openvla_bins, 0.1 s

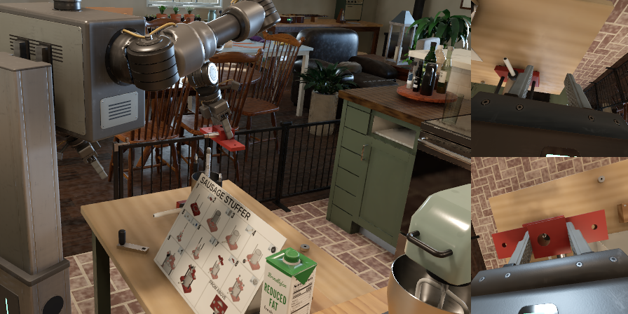R -36 -81 1633, 30 80 53, 51 33 -79, 56. L -447 47 1685, 39 76 52, -43 -35 83, 56. Base. Camera 852, 7 -93 -36

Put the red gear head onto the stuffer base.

117 129 135 128 128 128 106 128 128 128 128 128 128 129 128 128 128
